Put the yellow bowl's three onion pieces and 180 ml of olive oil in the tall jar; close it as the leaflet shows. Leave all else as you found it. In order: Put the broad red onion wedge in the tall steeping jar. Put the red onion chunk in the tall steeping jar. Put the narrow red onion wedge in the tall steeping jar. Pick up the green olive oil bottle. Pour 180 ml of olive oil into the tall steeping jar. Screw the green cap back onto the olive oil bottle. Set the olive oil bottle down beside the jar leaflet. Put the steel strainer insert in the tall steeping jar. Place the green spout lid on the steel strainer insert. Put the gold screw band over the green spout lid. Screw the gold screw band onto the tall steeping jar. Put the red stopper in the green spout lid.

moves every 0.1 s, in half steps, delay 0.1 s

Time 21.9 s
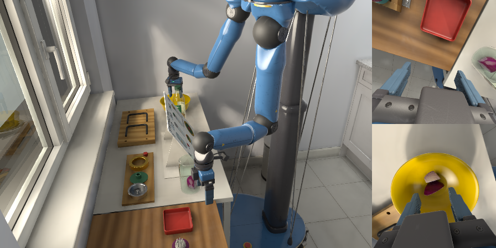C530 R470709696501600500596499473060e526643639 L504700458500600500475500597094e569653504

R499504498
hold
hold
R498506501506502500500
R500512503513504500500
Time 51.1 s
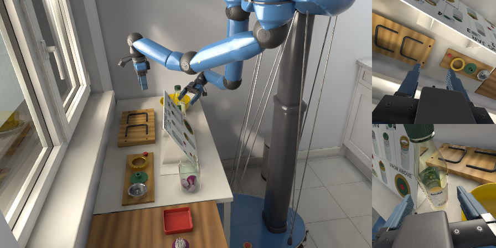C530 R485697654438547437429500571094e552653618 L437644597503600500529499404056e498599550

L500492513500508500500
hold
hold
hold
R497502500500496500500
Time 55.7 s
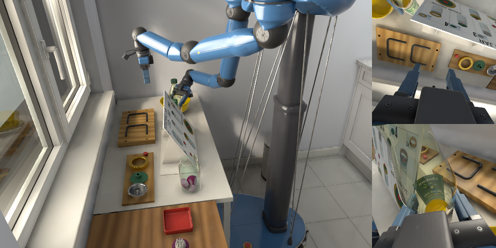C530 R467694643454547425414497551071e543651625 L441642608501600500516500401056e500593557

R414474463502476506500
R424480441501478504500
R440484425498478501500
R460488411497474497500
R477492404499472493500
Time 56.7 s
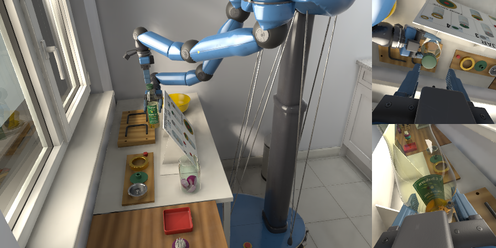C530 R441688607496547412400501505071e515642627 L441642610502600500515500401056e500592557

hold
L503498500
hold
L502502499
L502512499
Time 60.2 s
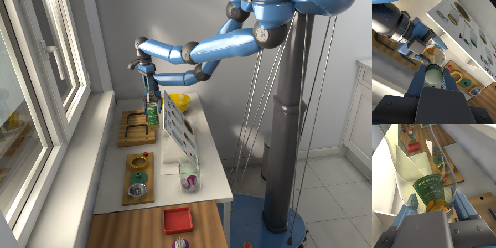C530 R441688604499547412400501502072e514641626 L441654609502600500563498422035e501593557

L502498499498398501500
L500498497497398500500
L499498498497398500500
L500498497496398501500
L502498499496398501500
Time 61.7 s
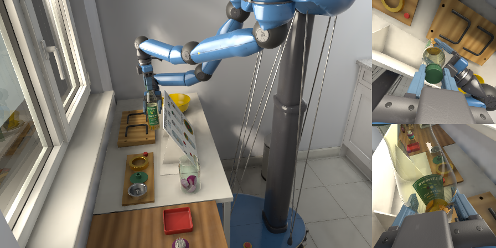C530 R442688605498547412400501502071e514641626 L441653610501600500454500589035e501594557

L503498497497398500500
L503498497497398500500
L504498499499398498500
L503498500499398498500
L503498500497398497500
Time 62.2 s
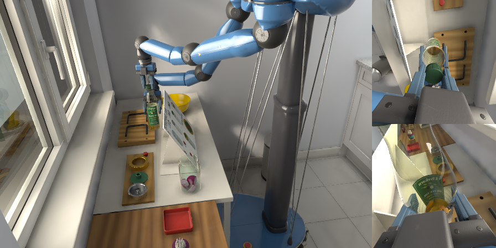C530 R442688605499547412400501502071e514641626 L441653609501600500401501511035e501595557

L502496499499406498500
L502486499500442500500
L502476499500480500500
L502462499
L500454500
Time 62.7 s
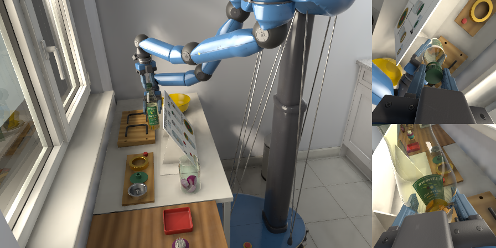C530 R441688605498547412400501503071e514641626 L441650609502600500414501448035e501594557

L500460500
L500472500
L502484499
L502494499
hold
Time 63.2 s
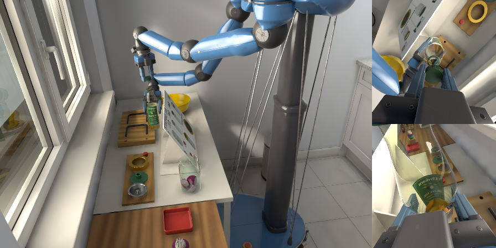C530 R441688605498547412400501502071e514641626 L441641609502600500414501448035e500592557

hold
L496484508503500503500
R499496498 L489466517506502508500
R496484493500502497500 L479442531512502514500
R494466484499504493500 L472424542515502518500
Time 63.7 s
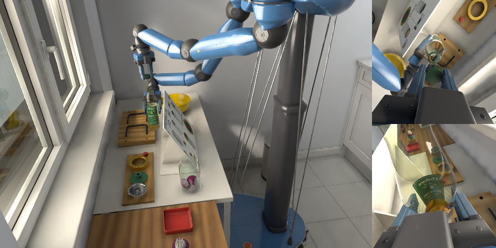C530 R441687605498547412400501503071e514641626 L440638611499600502414500449035e500591558

R488442473499504490500 L467410548519502523500
R483420464498506488500 L466404552523502525500
R481408459498508486500 L467402551523502525500
R480404454497510484500 L466402550522502523500
R483402452499510483500 L467406548518502521500
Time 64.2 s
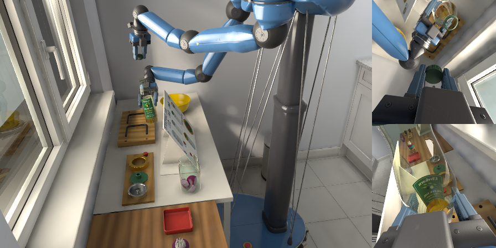C530 R437671597498547412401512508071e514642623 L431614625479596521414492450035e500582561

R492404450497510481500 L472416544515502518500
R503408445495508481500 L479436534512502514500
R518414438495508481500 L487456522508502509500
R537422432495508478500 L493478511
R553434429493506480500 L500492503503500503500
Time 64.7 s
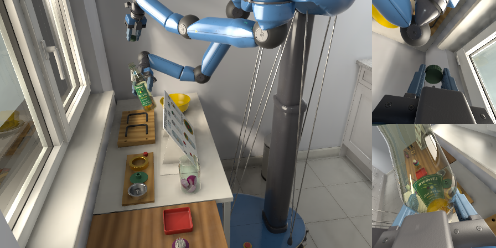C530 R436645582499545411406529516071e512642618 L424594635466588533415486450035e499567564

R567448431492506481500
R577460433492504481500
R584472435492502481500
R587486435493502480500
R588498434493500480500
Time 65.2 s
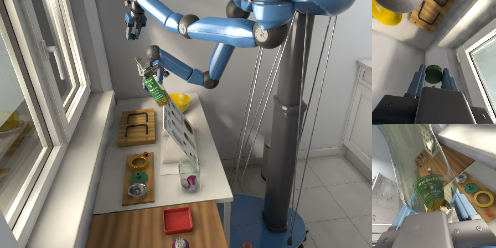C530 R455632562502539408414547519071e524647611 L424593636465587534415485450035e499568564

R588510434495496478500
R587524435496494477500
R582534436496492477500
R579544439497492474500
R578552440498490473500
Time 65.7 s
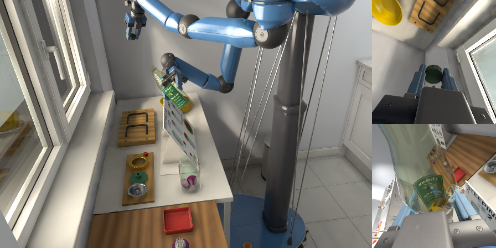C530 R479636543512534407425565514071e542652607 L424593636465587534415485450035e499568564

R575558443499490474500
R572562445501488476500
R568568448501486476500
R567572449499486474500
R567574449499488474500
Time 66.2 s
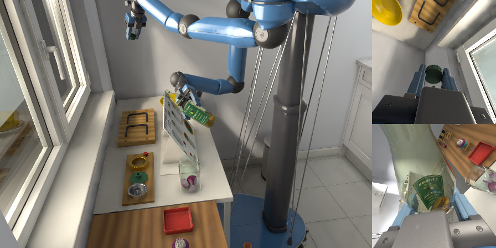C530 R499651527530528409442581506071e554653608 L424593636465587534415485450035e499568564

R565574450501488476500
R564574452501486476500
R564576452502486475500
R563574450502486475500
R561572451501486476500
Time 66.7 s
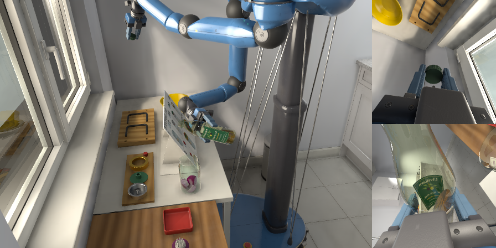C530 R517671513547518413462593499071e556653609 L424593636465587534415485450035e499568564

R552566459502490477500
R540556469504492476500
R523538484502494480500
R507522496501498486500
R501510502502500493500
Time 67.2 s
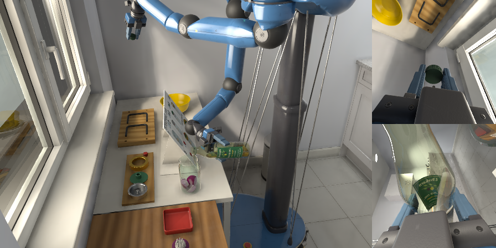C530 R530687503558507419484599497071e549653602 L424593636465587534415485450035e499568564

R498502501
hold
hold
hold
hold
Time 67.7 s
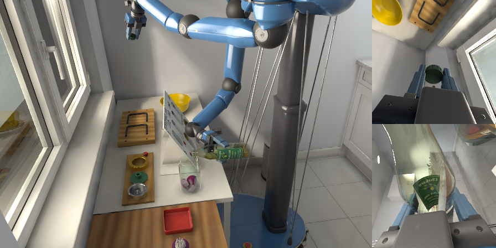C530 R530688503558506419486599498071e548653602 L424593636465587534415485450035e499568564

R500500500
R502502499
hold
hold
hold
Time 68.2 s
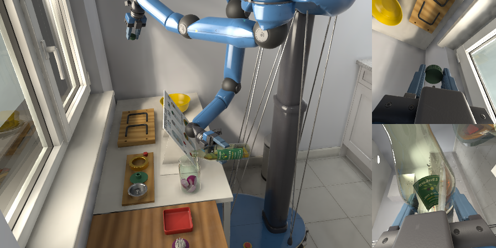C530 R530689503558506419486599498071e548653601 L424593636465587534415485450035e499568564

hold
hold
hold
hold
R499498498500510497500
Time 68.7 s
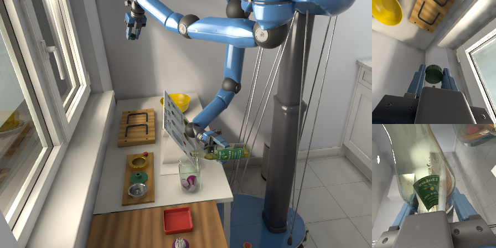C530 R530689503558506419486599498071e548653601 L424593636465587534415485450035e499568564

R497494497499516496500
R499478498501512483500
R499460498504504471500
R497460500504500471500
R496468501502500475500
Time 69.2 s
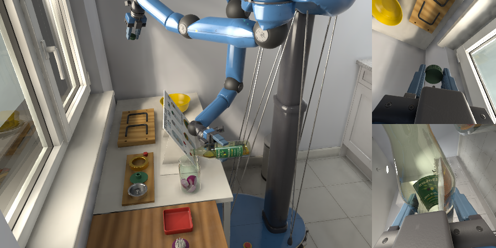C530 R529684502551501414499600500072e551653604 L424593636465587534415485450035e499568564

R497480500501500483500
hold
R500496500
R500496500500500500500
hold
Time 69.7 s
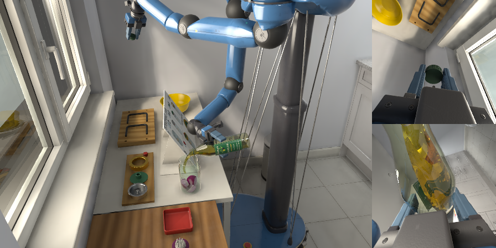C530 R528680502551496414511599502072e552653605 L424593636465587534415485450035e499568564

hold
R502498499500500497500
R500496500
R500496500
R500496500
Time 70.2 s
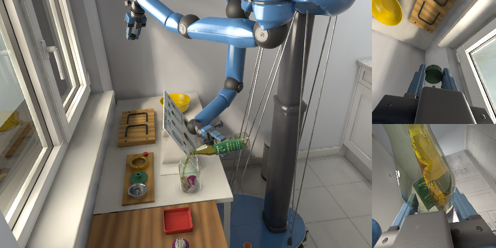C530 R528679502551495414513599502071e552653605 L424593636465587534415485450035e499568564

R500496500500500497500
hold
R500496500
R500496500500500497500
R500496500
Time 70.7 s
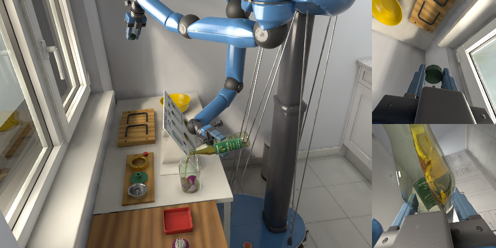C530 R528678502551494414514599502071e552653605 L424593636465587534415485450035e499568564

hold
R500496500500500497500
R500496500
R500496500
R500496500500500497500
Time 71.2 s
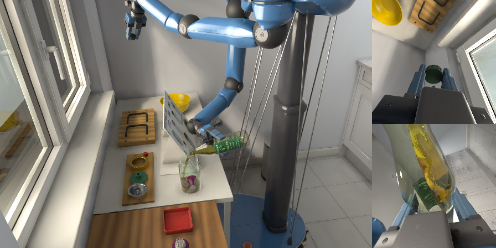C530 R528677502551493414517599503071e552653605 L424593636465587534415485450035e499568564

R499496498
R499494498500500497500
R500494500500500497500
R500496500500500497500
R500496500500500497500
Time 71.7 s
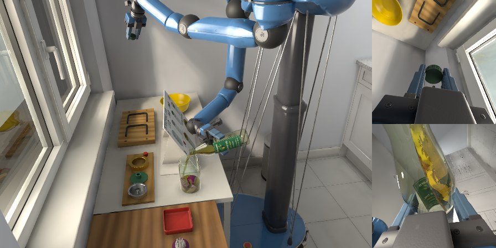C530 R528676502551492414520598503071e552653605 L424593636465587534415485450035e499568564

R500496500
hold
hold
hold
hold
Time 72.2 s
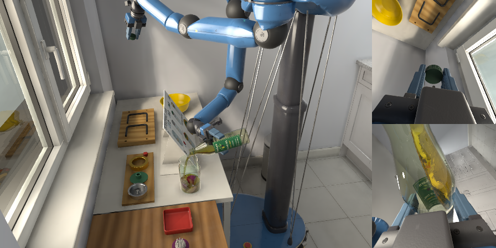C530 R528676502551492414521598503071e552653605 L424593636465587534415485450035e499568564

hold
hold
hold
hold
R500500500500500500504
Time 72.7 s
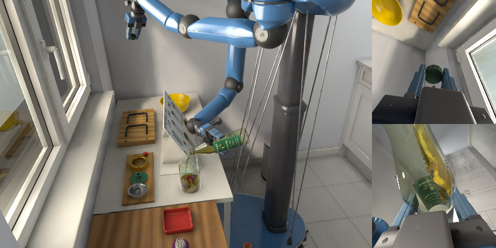C530 R528676502551492414521598503071e552653605 L424593636465587534415485450035e499568564

R500502500500500503500
R503514500497500513500
R508528501496500524500
R508536501498500528500
R507538502496500529500
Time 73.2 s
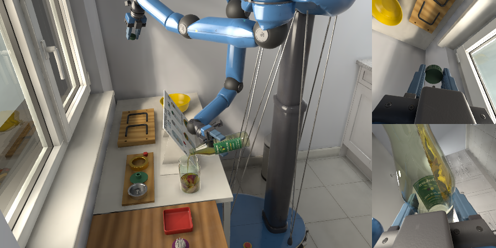C530 R528679502551495414512599501071e552653605 L424593636465587534415485450035e499568564

R504538502496500529500
R503534500498500528500
R502520499499500517500
hold
hold
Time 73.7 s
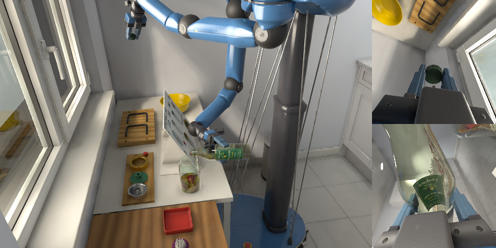C530 R529688502551505414487599499071e551653604 L424593636465587534415485450035e499568564

hold
hold
hold
hold
hold
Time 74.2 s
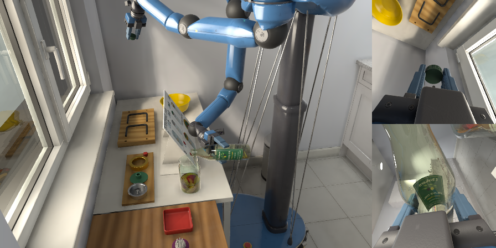C530 R529688502551506414487599499071e551653604 L424593636465587534415485450035e499568564

hold
hold
hold
hold
hold
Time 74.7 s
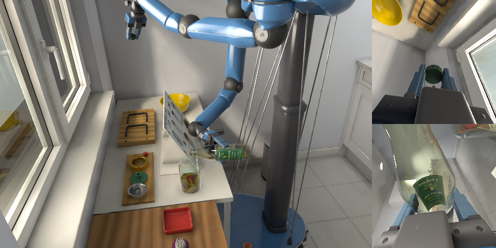C530 R529688502551506414487599499071e551653604 L424593636465587534415485450035e499568564

hold
hold
hold
hold
hold
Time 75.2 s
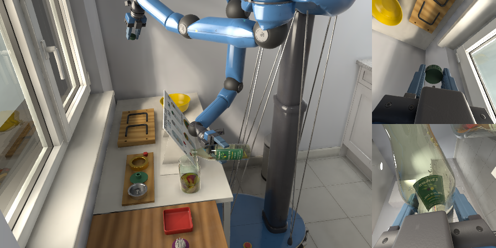C530 R529688502551506414487599499071e551653604 L424593636465587534415485450035e499568564

hold
hold
hold
hold
hold
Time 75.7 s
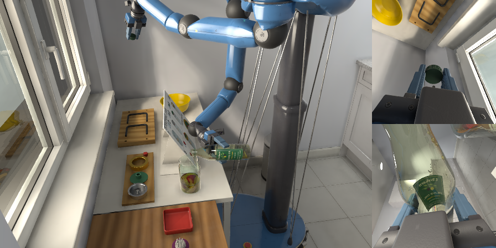C530 R529688502551506414487599499071e551653604 L424593636465587534415485450035e499568564

hold
hold
hold
hold
R492488509500500503500
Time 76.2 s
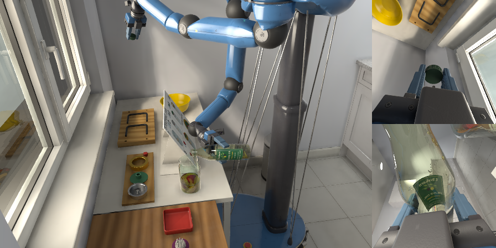C530 R529688502551506414487599499071e551653604 L424593636465587534415485450035e499568564

R481476518500502506500
R468458530499502511500
R457442542499502514500
R449434548499502514500
R446430551499502517500
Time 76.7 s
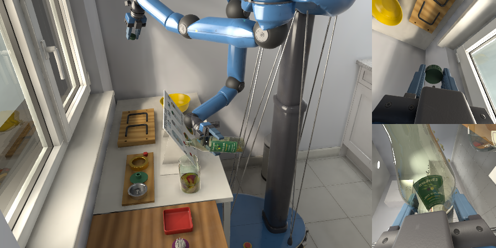C530 R522680509549510413479598499071e554653608 L424593636465587534415485450035e499568564

R446428551499502517500
R446426551499504517500
R444426552499504517500
R444428552499502517500
R442430552499502517500
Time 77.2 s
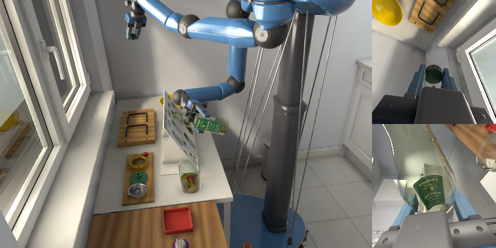C530 R507660524544517412463593500071e554653608 L424593636465587534415485450035e499568564

R436432551497504518500
R432436552498504520500
R429440552500506521500
R423446551500506521500
R417452551500506521500
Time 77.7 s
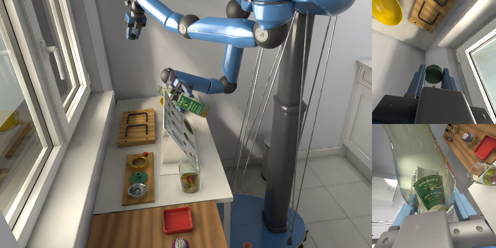C530 R489642539537524410446584501071e543652606 L424593636465587534415485450035e499568564

R412460550498508523500
R408468549498510525500
R405478546499512524500
R401486544499512524500
R398496541498514525500
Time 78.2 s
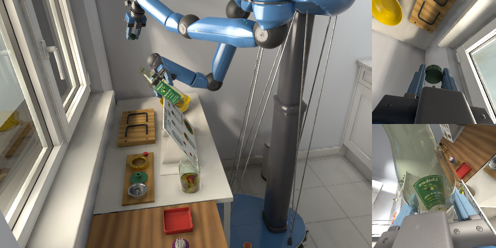C530 R465633553523530408429570506071e524648608 L424593636465587534415485450035e499568564

R399506538498514525500
R399514538499514524500
R400522539501514526500
R407534544500514528500
R416546552500512528500 L502502499499500498500
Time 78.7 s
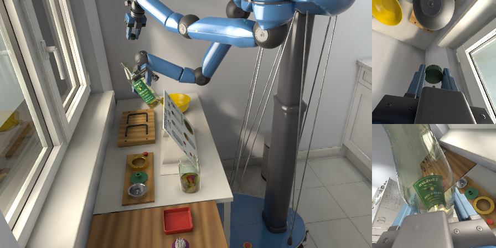C530 R437635565504533406416552514071e510641613 L424593636465587534415485450035e499568564

R437558558502506530500 L506514492496500495500
R459570563502502530500 L511530483494498492500
R487578563503498526500 L521558469490498488500
R512582561506494523500 L529578457484498484500
R531582555507492520500 L534590450480498480500
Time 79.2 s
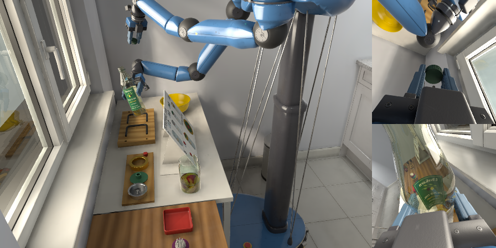C530 R422652581491533406405527518071e506638620 L426600632470591530414488450035e499573563

R544580552506490516500 L539592447479498475500
R550580550506488513500 L539594447478498474500
R551580551507488515500 L537594448479498475500
R547574550507488515500 L534590450481498477500
R543566542505490512500 L531582456482498481500
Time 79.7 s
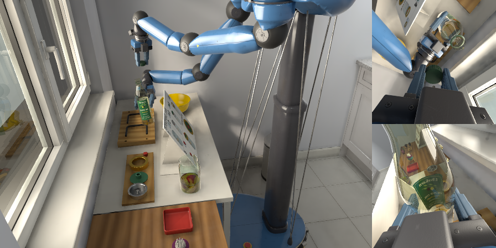C530 R434675596495537407401509510071e512640624 L436626617490599511414497450035e500586559

R531550531505492509500 L524560467487498487500
R522532520504494507500 L516538479492498491500
R512514511 L508518488
R504504502
hold
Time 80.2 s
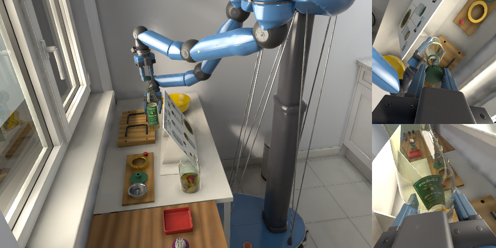C530 R442687604497540408400501503071e513641627 L441641609502600500414501448035e500592557

hold
L501510502
L503522500
L504532499
L503534500
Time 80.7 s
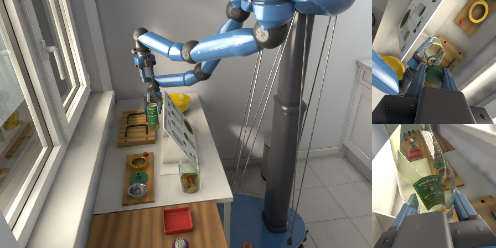C530 R442687604498540408400501503071e513641627 L442644609502600500414501448035e501593557

L503532500
L503526500
L501522502
L500518500501508502500
L500510500501542502500
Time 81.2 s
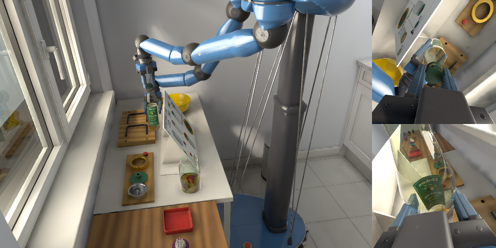C530 R442687604498540408400501503071e513641627 L442652609502600500414501448035e501595557

L503502500502580499500
L503502500502598499500
L503502500502600499500
L503502500502600499500
L503502500502600499500
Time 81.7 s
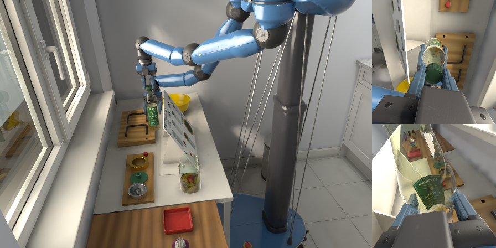C530 R442688604497540408400501503071e513641627 L442653609501600500401501516035e502596557

L503502500502600499500
L503502500502600499500
L503502500502600499500
L504502499502600499500
L504502499502600499500
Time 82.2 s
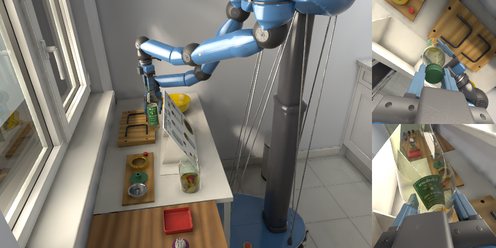C530 R442687604497540408400500503071e514641627 L442653610501600500456500590035e501595557

L503502500502600499500
L502500499500600500500
L502500499500600500500
L503502500500598500500
L503500500500598500500
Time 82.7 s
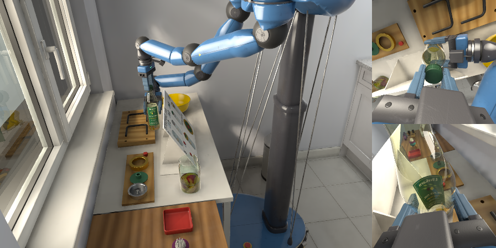C530 R442687604497540408400500503071e514641627 L442654610501600500549499587035e501595557

L502500499502600499500
L502500499502600499500
L502500499501600502500
L502500499501600502500
L502500499500598500500
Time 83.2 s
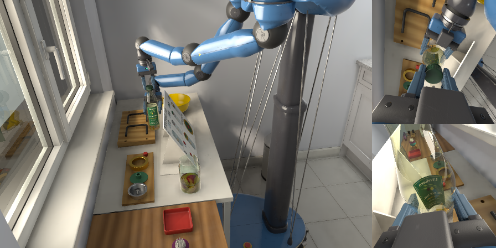C530 R442687604497540408400501503071e513641627 L442654609501600500599499511035e502596557

L502500499500598500500
L501500502501600502500
L500500500503600500500
L500500500502600499500
L502500499500594500521
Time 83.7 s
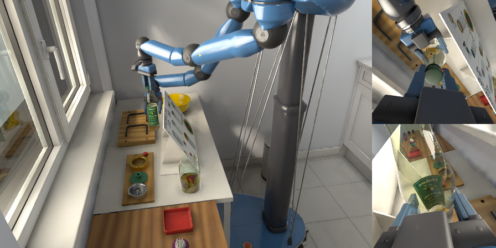C530 R442687604497540408400501504071e513641627 L442654609501600500567499426035e502596557

R502498499500496500500 L503500500500558500500
L503500500500522500500
L501498502
hold
hold
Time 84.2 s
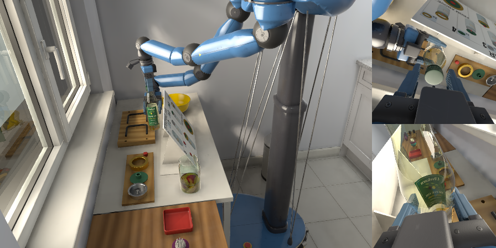C530 R442687604498540408400501502071e513640627 L442654609501600499528499404056e502596557

hold
hold
hold
L500482500
R500500503 L499466498
